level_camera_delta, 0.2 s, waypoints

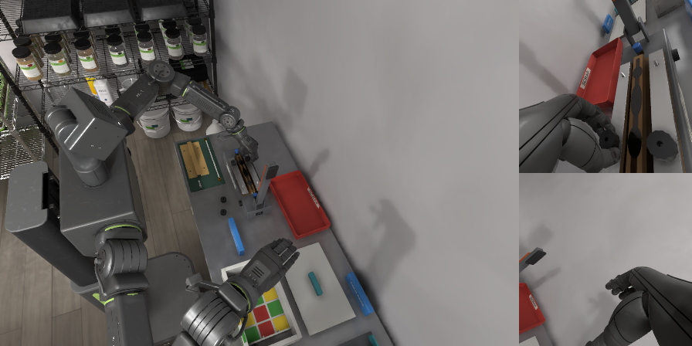R 66 635 243, 33 87 38, 57 -50 65, 81, tips 13 -10 103, 18 89 104, 3 90 105, -11 90 102, -24 88 86. L 21 1044 847, -1 100 1, -86 -1 52, 17, tips 12 -24 104, 20 -54 105, 5 -54 105, -8 -33 49, -18 -34 44. Base. Camera 1978, 5 80 59, 100 -7 0

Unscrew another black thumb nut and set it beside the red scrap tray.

R501500500 L499500498499454500485t502481493i498510497m500510496r500499499l500500500 B500500500
